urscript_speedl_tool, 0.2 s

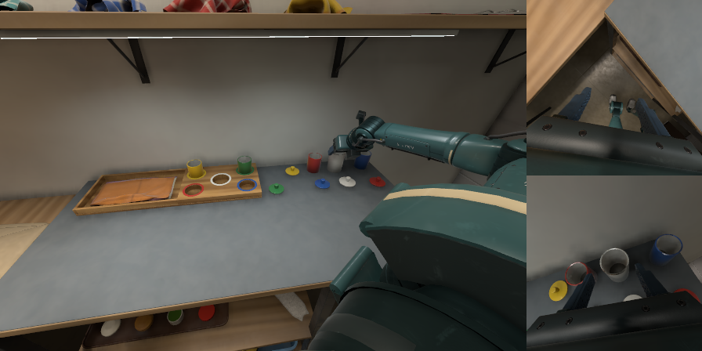R 293 378 674, -1 71 70, 100 -1 2, 73. L -437 344 41, -9 99 10, 74 0 67, 80. Base. Head -42 36. Camera 483, 0 59 81, 100 0 0

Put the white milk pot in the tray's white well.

speedl(in_tool([-0.008, 0.008, 0.100, 0.00, 0.00, 0.00]), a=5) # right
rq_move(87) # right
speedl(in_tool([0.000, 0.000, 0.000, 0.00, 0.00, 0.00]), a=5) # left
rq_move(71) # left
set_base([0.000, 0.000, 0.00])
set_head([0.00, 0.00])
